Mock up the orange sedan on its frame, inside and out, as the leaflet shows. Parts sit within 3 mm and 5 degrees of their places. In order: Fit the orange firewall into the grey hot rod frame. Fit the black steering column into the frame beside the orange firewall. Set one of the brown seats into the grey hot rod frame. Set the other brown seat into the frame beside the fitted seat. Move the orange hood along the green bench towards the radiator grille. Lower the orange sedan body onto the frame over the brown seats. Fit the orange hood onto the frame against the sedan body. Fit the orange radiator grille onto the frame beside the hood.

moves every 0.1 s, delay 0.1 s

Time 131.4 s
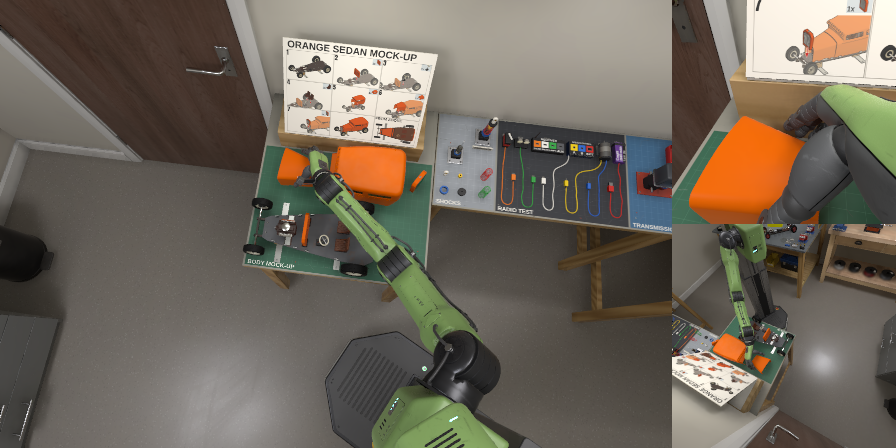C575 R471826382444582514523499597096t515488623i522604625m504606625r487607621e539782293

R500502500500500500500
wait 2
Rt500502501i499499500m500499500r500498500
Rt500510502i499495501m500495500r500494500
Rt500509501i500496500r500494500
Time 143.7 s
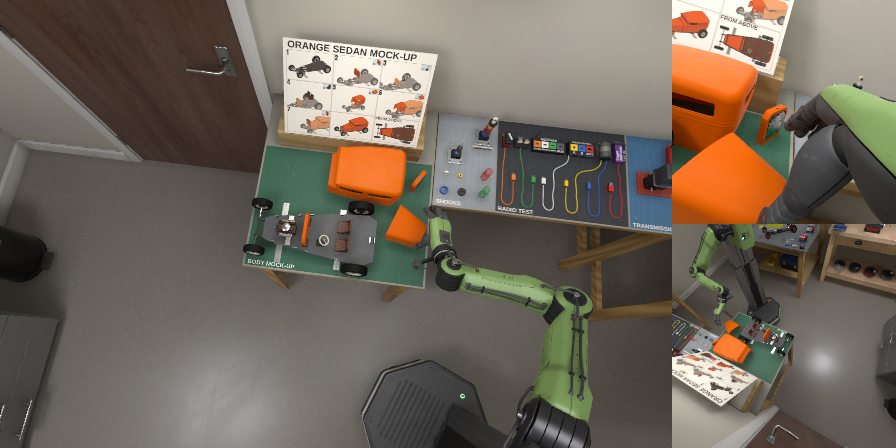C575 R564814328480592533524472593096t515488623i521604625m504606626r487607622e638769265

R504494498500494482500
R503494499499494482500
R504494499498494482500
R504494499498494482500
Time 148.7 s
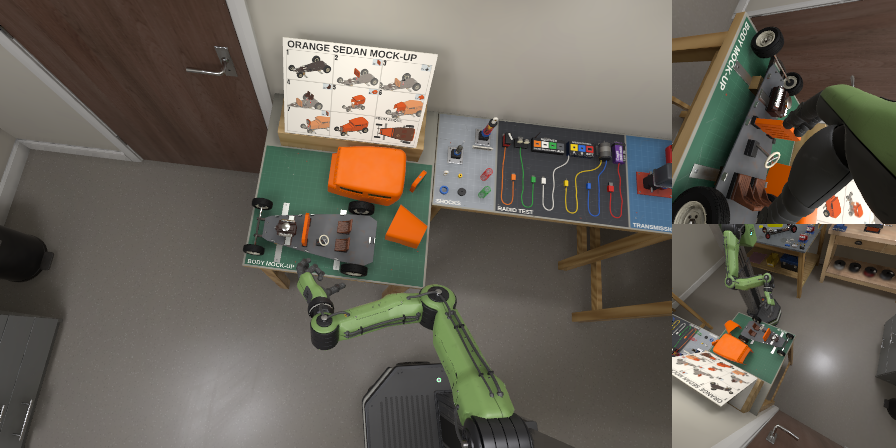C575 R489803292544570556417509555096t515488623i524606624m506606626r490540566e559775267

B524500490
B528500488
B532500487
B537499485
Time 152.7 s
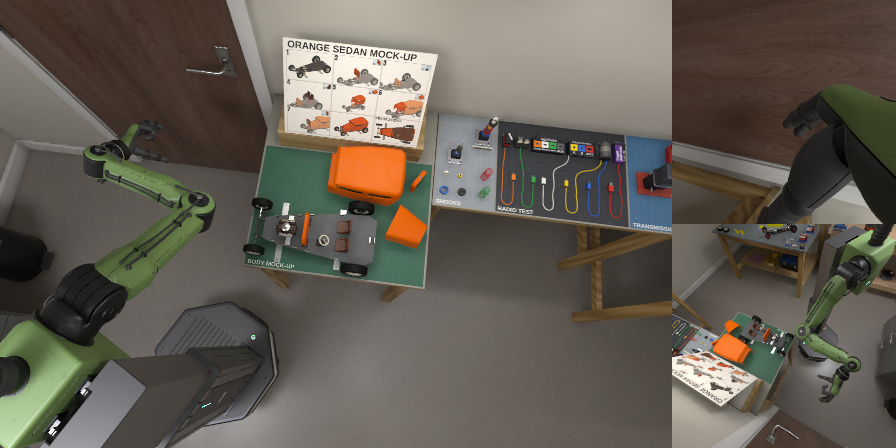C575 R365803393569570517468509594096t515488623i524606624m506606626r490540566e406775329

B515499496
B510500497
hold
B501500494
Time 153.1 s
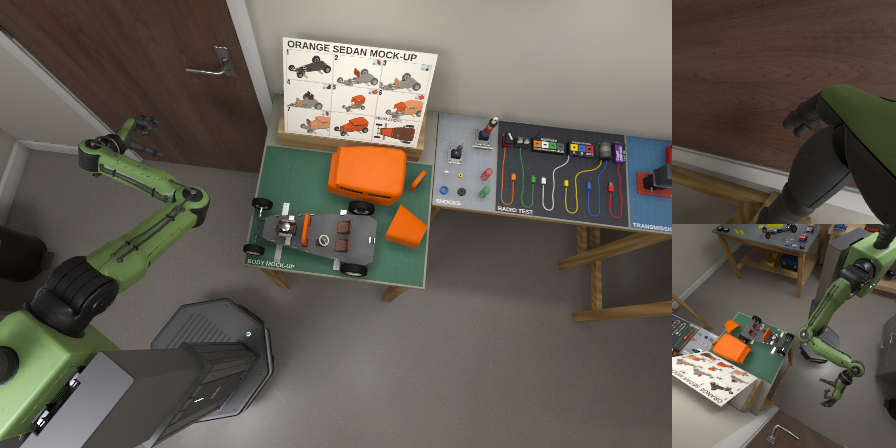C575 R362803396570570516469509595096t515488623i524606624m506606626r490540566e402775333

B500500484
B500500471
R501500500 B500500458
B500500447
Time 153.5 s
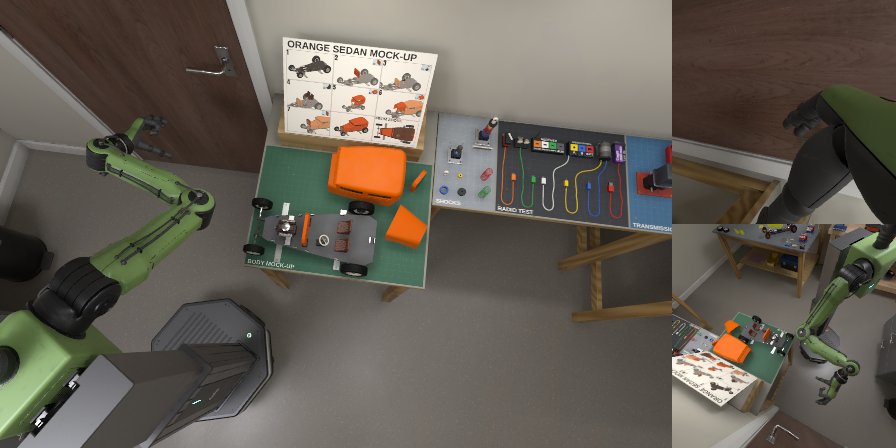C575 R371803396570570512474509596096t515488623i524606624m506606626r490540566e406775331

B500500438
B500499431
R501500499 B500499426
B500499424
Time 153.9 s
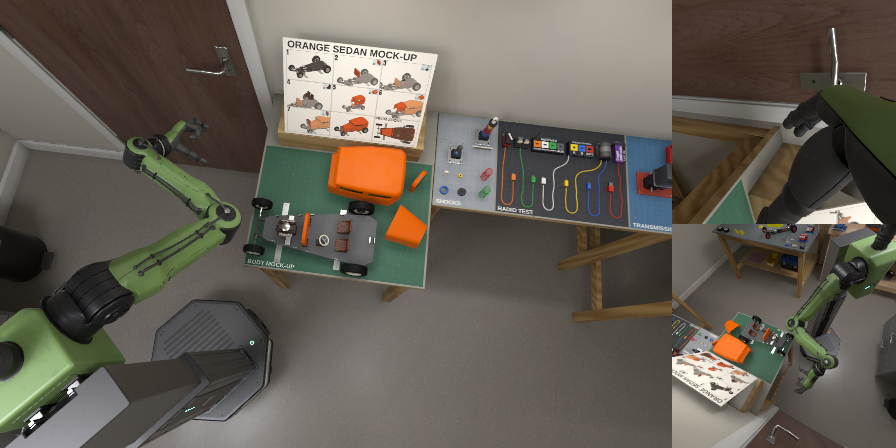C575 R403803391571570499493509599096t515488623i524606624m506606626r490540566e423775321

B499499424
B499499426
B499499430
B500499438
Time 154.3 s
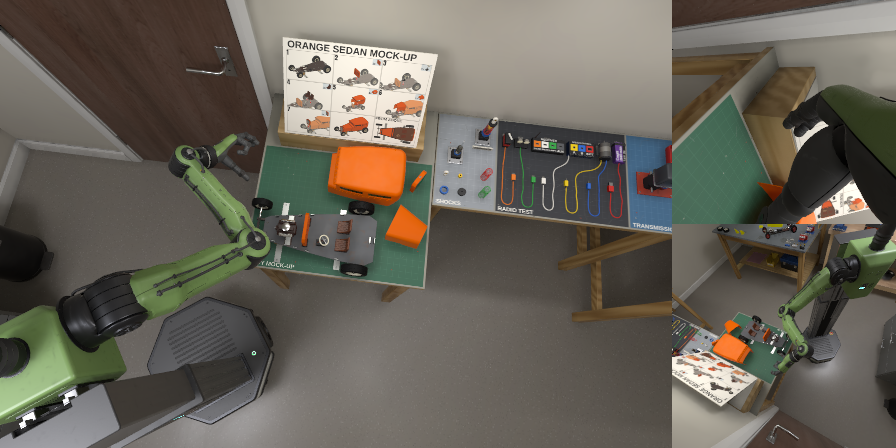C575 R442803375569570481518509598096t515488623i524606624m506606626r490540566e446775300

R499499500 B500499448
B500499460
R499499501 B499499472
B499499485
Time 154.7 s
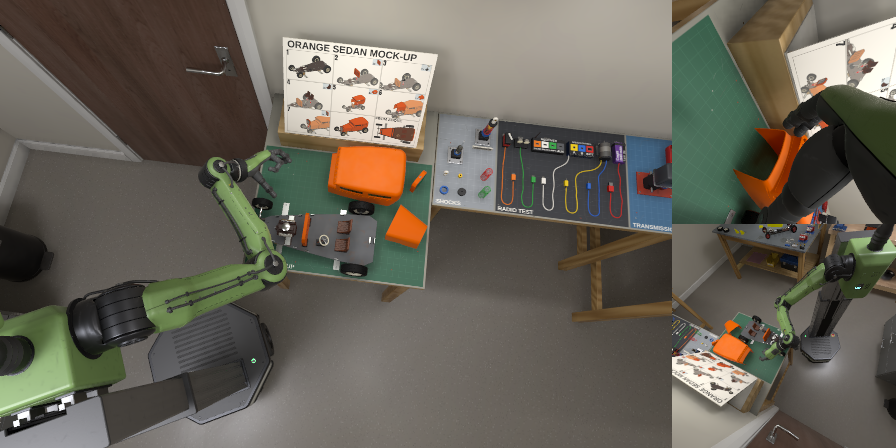C575 R458803364566570473529509595096t515488623i524606624m506606626r490540566e453775290

R499500500
hold
R499500501
hold
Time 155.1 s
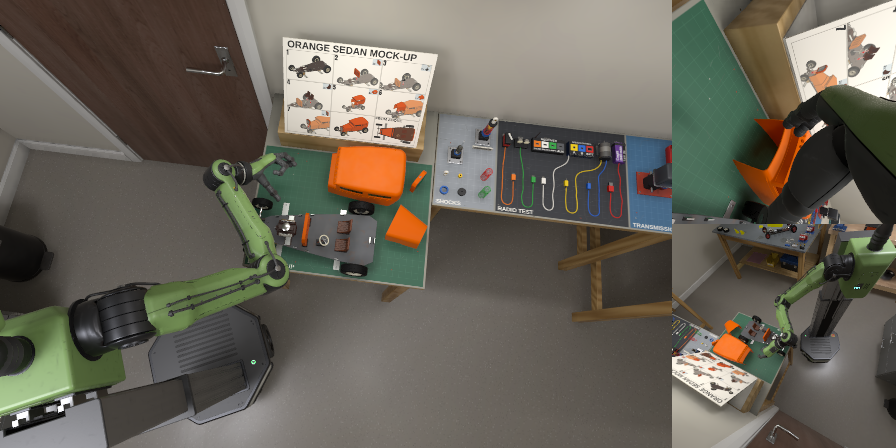C575 R460803362566570472531509595096t515488623i524606624m506606626r490540566e455775288

hold
hold
R504504505493496499500t500508501i500488501m500492499 B500500500
R509509510487492497500t500511501i500485501m500488500
R510510511484491497500t500513501i500487500m500488500
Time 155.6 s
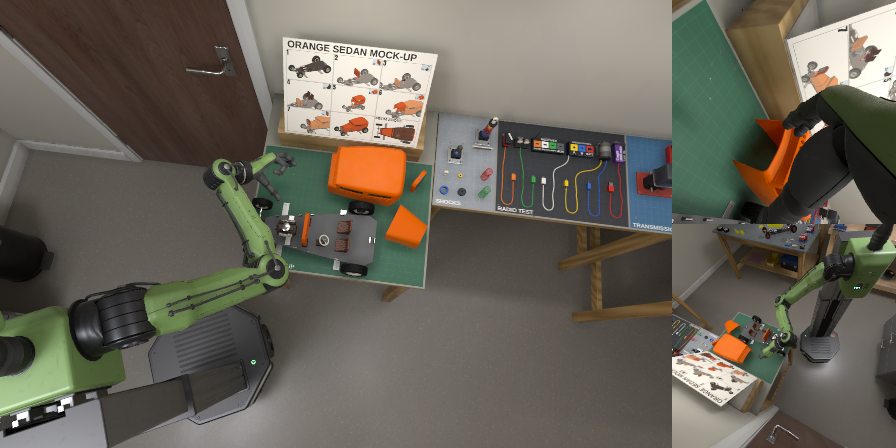C575 R461804363567569471529513595096t515490624i524602625m506604625r490540566e454776289

R508510510484490498500t500512500i500489500m500488500
R507508508484490498500t500512500i500488500m500488500
R507507507485490498500t500512500i500488500m500488500
R507507507485490498500t500512500i500488500m500488500
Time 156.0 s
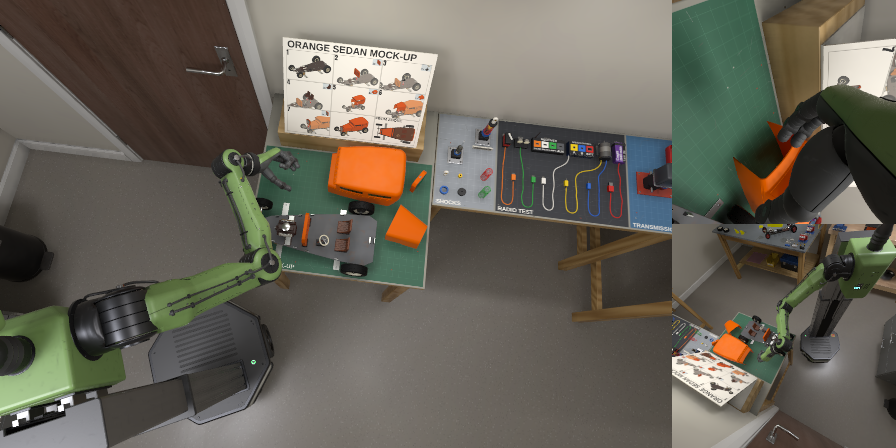C575 R466808367574557465515537592060t515508624i524582625m506585625r490540566e448779294

R506507507485489498500t500511500i500488500m500488500
R506507507485489499500t500510500i500488500m500488500
R506507506485489499500t500509500i500488500m500488500
R506507506485489499500t500510500i500495500m500489500
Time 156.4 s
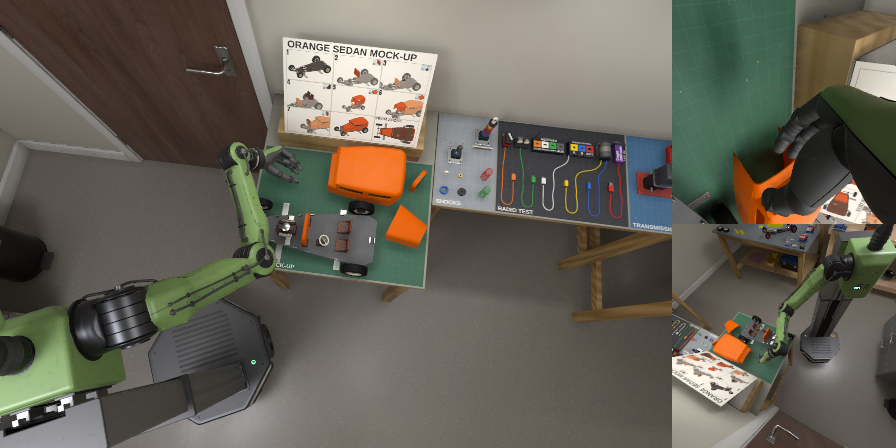C575 R468810370580548465504554584035t515520625i524568625m506572625r490540566e445779298

R505506506486488499500t500510500i500496500m500495500
R505506506486488499500t500504500m500496500
R506506505485489500500t500502500i500499500m500499500
R506506505486489500500t500505498i500497499m500496499r500500499
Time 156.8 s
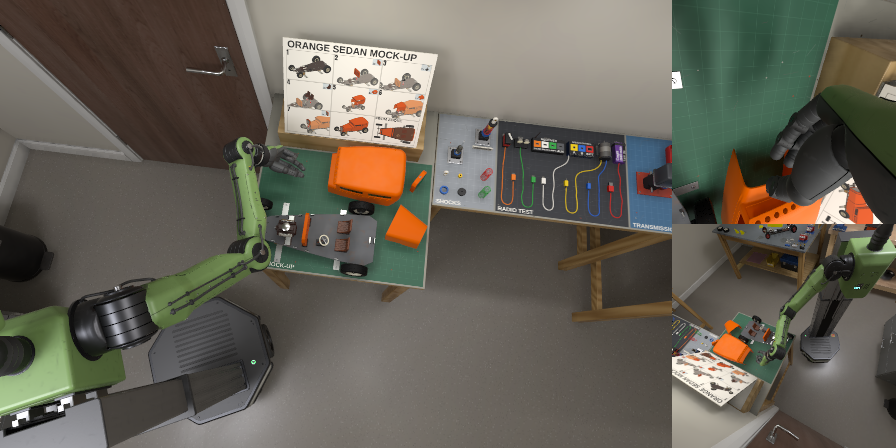C575 R472813373587539470490573567016t515531625i524561626m506562626r490540566e440779303

R506506505486488500500t500502500i500499500m500499500r500499500
R506506505486488500500r500499500
R506505505486488500500i500501500r500500501
R507506505487487500500r500501500
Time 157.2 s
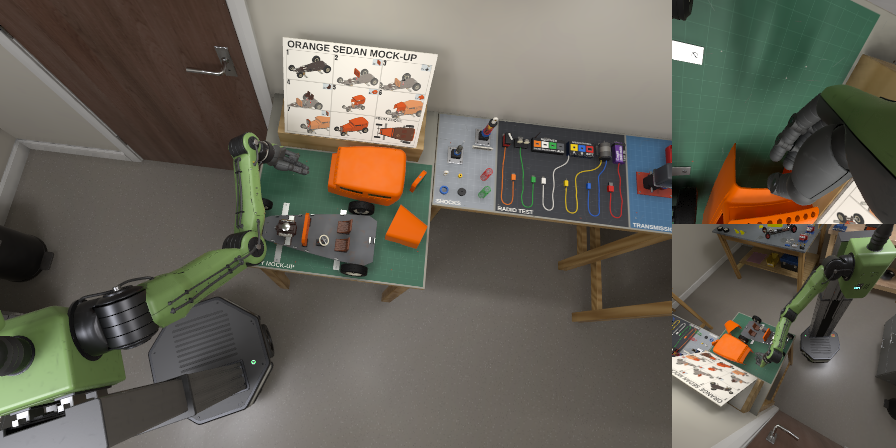C575 R474815375591534477481584550012t515533624i524560625m506560625r490540566e438779305

R507506506487487500500
R507506505487487501500
R508506505486488502500
R509506505486488502500
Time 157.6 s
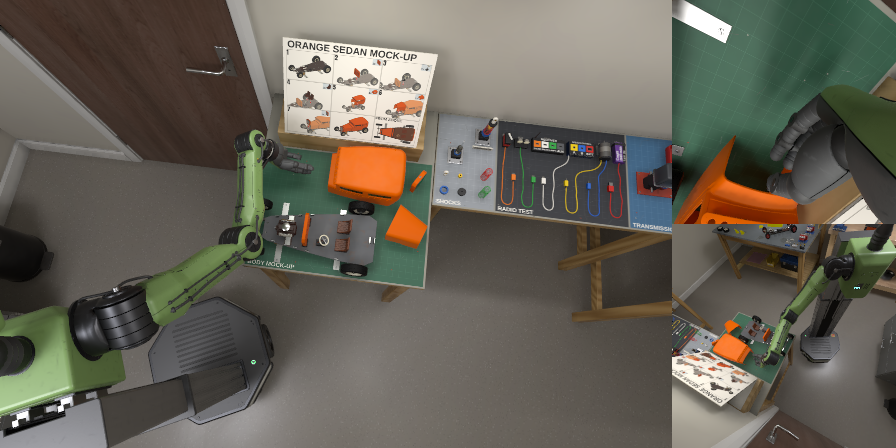C575 R478818378594531488473592528013t515533625i524560625m506560625r490541566e436778309

R511505505487487502500
R517505504490489501500
R521504501493493500500
R514501500496496500500
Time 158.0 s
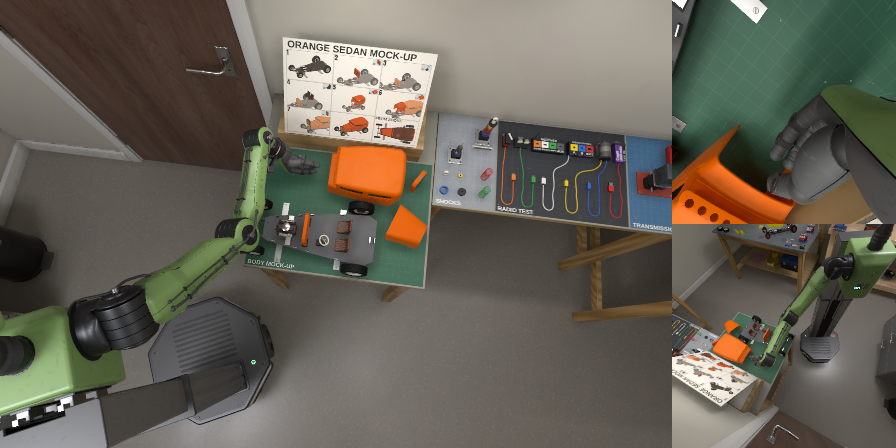C575 R483821380595532498468595505013t515533625i524560625m506560625r490541566e435774313

R505500500
hold
hold
R510500499500501500500
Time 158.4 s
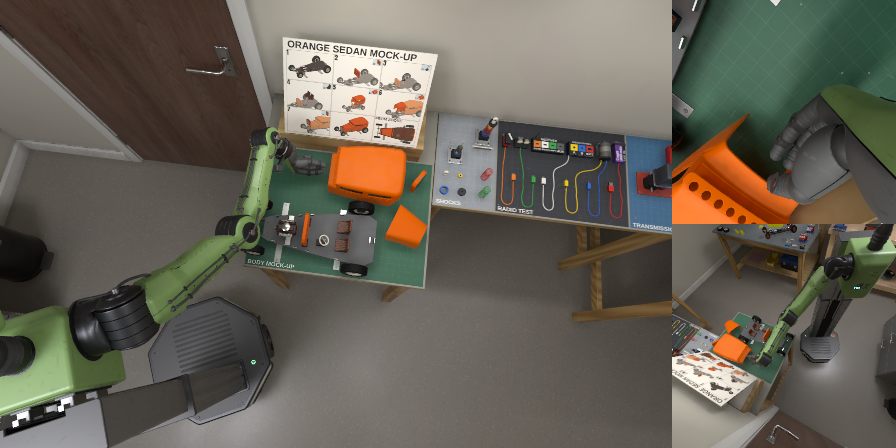C575 R487821380595532500468595500013t515533625i524560625m506560625r490541566e435773314

R520500498500501499500
R522500498
R516500498
R508499499
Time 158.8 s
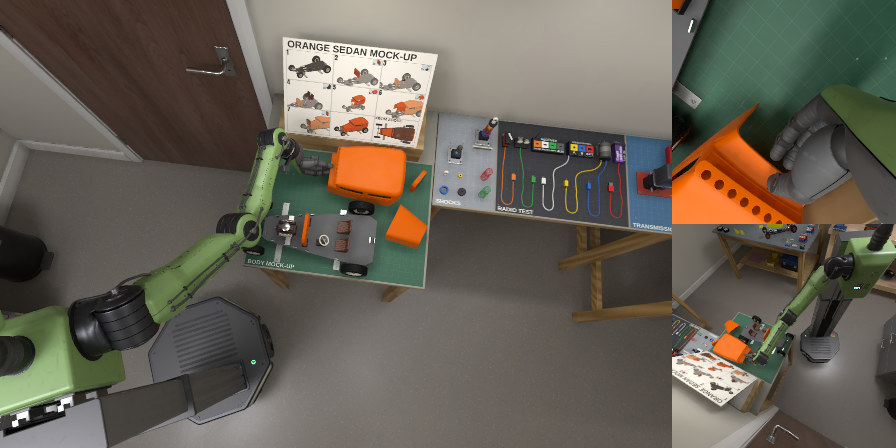C575 R493821380595531500469595500013t515533625i524560625m506560625r490541566e436770315

hold
hold
hold
Rt500505500i500497500m500495500
